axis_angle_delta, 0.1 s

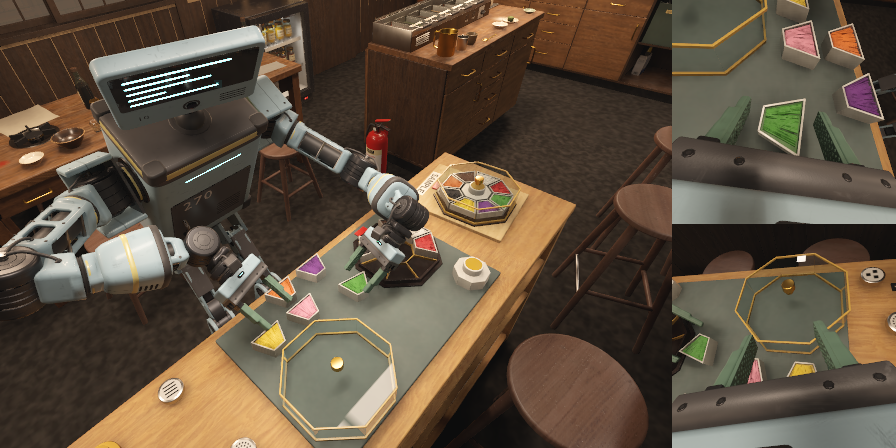R 552 -136 165, 79 22 -58, 27 -96 -1, 68. L 576 103 79, -19 -71 -68, -97 26 0, 76. Base. Camera 990 -374 855, -52 51 -68, 72 69 -4

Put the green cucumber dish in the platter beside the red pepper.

right position: 0.0 0.0 0.0; rotation: 0.92 -0.36 -0.18 0.1
left position: -0.3 0.0 -1.7
base: 0.0 0.0 0.0
